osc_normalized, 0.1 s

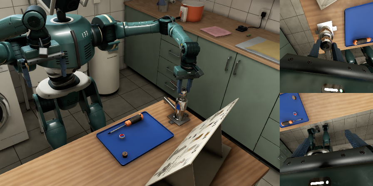R 351 -207 366, 0 0 -100, 0 -100 0, 110. L 499 361 181, 1 -1 -100, -42 -91 1, 35. Base. Camera 1101 -419 821, -63 53 -57, 62 78 5

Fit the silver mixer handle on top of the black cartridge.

[0.000, 0.000, 0.000, 0.000, 0.000, 0.000, -1.00, 0.001, 0.001, -0.033, 0.000, 0.000, 0.026, 0.99, 0.000, 0.000, 0.000]
